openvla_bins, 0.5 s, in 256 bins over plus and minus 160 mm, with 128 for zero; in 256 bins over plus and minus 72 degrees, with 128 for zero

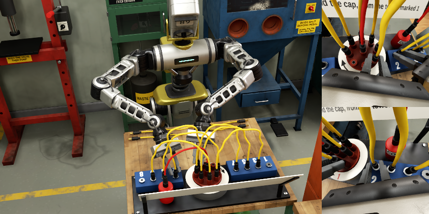R 54 253 1509, 36 93 -11, -89 30 -34, 22. L 148 215 1509, -13 98 -13, -97 -10 23, 19. Base. Camera 1168, -6 -81 -58

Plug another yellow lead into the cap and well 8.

127 126 130 128 128 128 48 129 127 130 127 128 128 48 128 128 128
